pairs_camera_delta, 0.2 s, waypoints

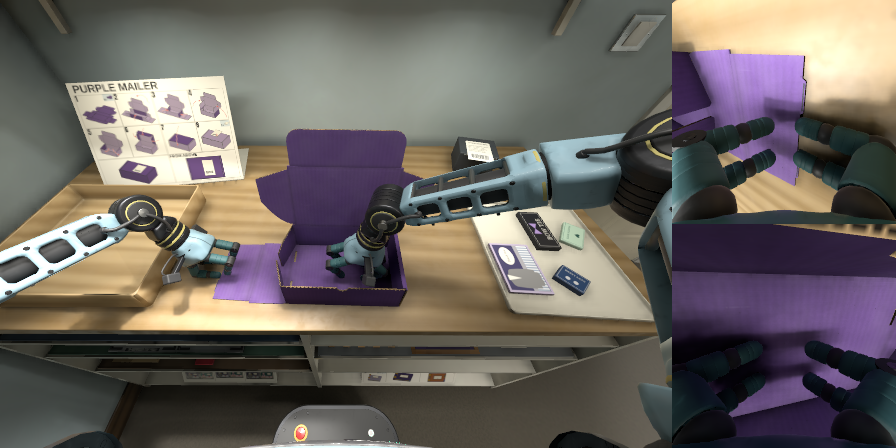R 34 115 574, -24 63 74, -97 -17 -17, 36, tips 19 -27 111, 19 26 110, -19 26 110, -19 -27 111. L -253 110 581, 49 58 65, -87 31 39, 17, tips 19 17 109, 19 -16 109, -19 -16 109, -19 17 109. Base. Head 0 49. Camera 511, 0 -66 -75

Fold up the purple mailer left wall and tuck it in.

R: position x=+0 y=+7 z=+8 rotation rx=-0.1 ry=-0.3 rz=+0.0 grip=+6 thumb thumb_x=+0 thumb_y=-12 thumb_z=+5 index index_x=+0 index_y=+1 index_z=-1 middle middle_x=+0 middle_y=+0 middle_z=+0 ring ring_x=+0 ring_y=-6 ring_z=+4 | L: position x=+8 y=-3 z=-3 rotation rx=-0.3 ry=+4.6 rz=-4.1 grip=-1 thumb thumb_x=+0 thumb_y=-1 thumb_z=-1 index index_x=+0 index_y=+0 index_z=-1 middle middle_x=+0 middle_y=+0 middle_z=+0 ring ring_x=+0 ring_y=-1 ring_z=+0 | base forward=+0 left=+0 turn_left=+0.0 | head pan=-0.1 tilt=-0.2
